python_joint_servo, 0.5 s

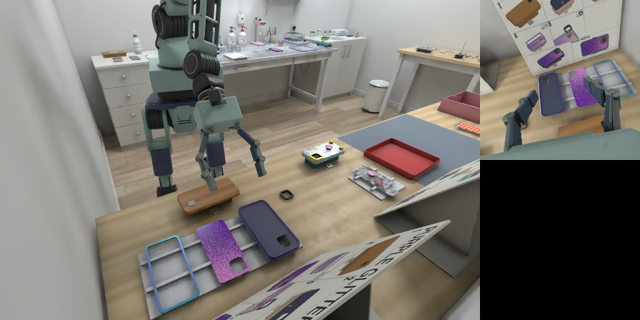R joints -23 42 -22 120 156 29 29, 638 60 154, 72 11 -69, 15 -99 1, 109. Torso joints 431. Camera 1052 -67 498, -79 25 -57, 30 95 1
arm.servo_j([-0.403, 0.727, -0.383, 2.100, 2.730, 0.515, 0.512])
arm.gripper.move(0.109)
torso.move(0.431)

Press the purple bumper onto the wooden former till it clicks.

arm.servo_j([-0.584, 0.989, -0.491, 1.914, 2.759, 0.539, 0.707])
arm.gripper.move(0.106)
